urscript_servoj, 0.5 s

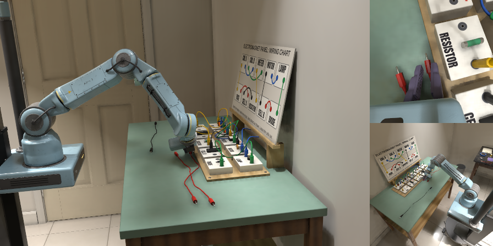R joints 0 58 -30 89 51 89 -2, 644 -47 821, 19 68 -71, 98 -9 17, 17. Torso joints 473. Base. Camera 468 -1476 1304, 11 96 -25, 99 -12 -6
servoj([-0.0064, 1.0102, -0.5225, 1.5569, 0.8879, 1.5449, -0.0358])
rq_move(196)
set_torso([0.473])
set_base([0.000, 0.000, 0.0000])

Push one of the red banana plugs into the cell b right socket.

servoj([-0.0079, 1.0496, -0.5325, 1.4833, 0.7661, 1.6260, 0.0948])
